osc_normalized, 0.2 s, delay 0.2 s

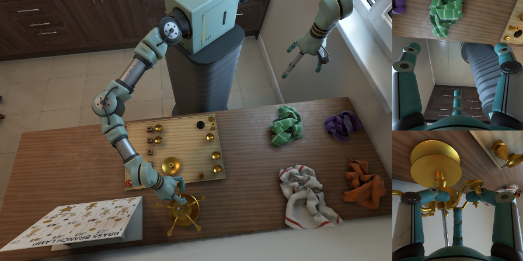R 521 -574 145, 53 23 -81, 32 84 44, 35, tips 0 -25 133, 21 13 132, -22 13 132. L 471 113 397, 0 0 -100, 0 -100 0, 142, tips 0 82 147, 71 -41 147, -71 -41 147. Base. Camera 623 -553 1010, -31 25 -92, 66 75 -2

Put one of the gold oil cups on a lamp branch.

[-0.011, 0.012, 0.086, 0.000, 0.000, 0.000, 0.51, 0.000, 0.000, 0.000, 0.000, 0.000, 0.000, 0.000, 0.000, 0.000, 0.000, 0.000, 0.000, 0.000, 0.000, 0.000, -1.00, 0.000, 0.000, 0.000, 0.000, 0.000, 0.000, 0.000, 0.000, 0.000, 0.000, 0.000, 0.000]
